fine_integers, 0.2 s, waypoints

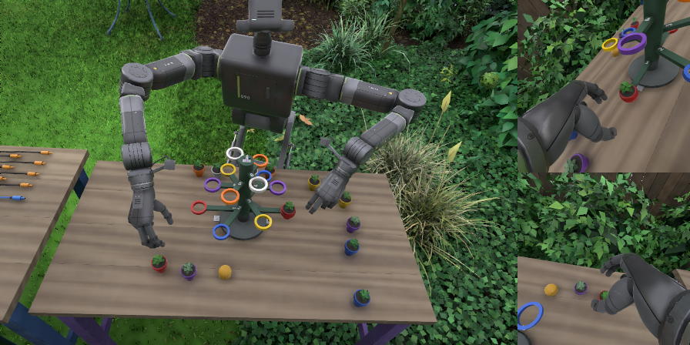R 734 -101 194, -1 42 -91, 100 1 0, 58, tips 15 10 124, 24 83 125, 6 84 125, -10 40 66, -21 39 59. L 449 304 126, -7 -20 -98, -95 32 0, 60, tips 15 -9 124, 24 -84 125, 7 -84 125, -10 -40 66, -21 -39 59. Base. Camera 1155 214 998, -66 -11 -74, -24 97 7
73426,-10139,19426,-19733,-19869,-4317,5808,1494,1020,12432,2408,8290,12522,621,8366,12525,-990,4003,6578,-2120,3856,5907,44860,30396,12611,17239,-24101,1782,6034,1519,-888,12442,2404,-8399,12534,665,-8445,12530,-1016,-4017,6576,-2112,-3918,5944,0,0,0

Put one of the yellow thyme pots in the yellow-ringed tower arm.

73434,-10132,19413,-19735,-19866,-4313,5827,1500,1024,12433,2405,8269,12522,660,8438,12521,-1001,4081,6519,-2127,3895,5861,41903,34664,12872,15023,-25426,1553,6035,1529,-869,12441,2401,-8417,12535,662,-8463,12533,-1019,-4014,6574,-2152,-3923,5896,1,-2,0
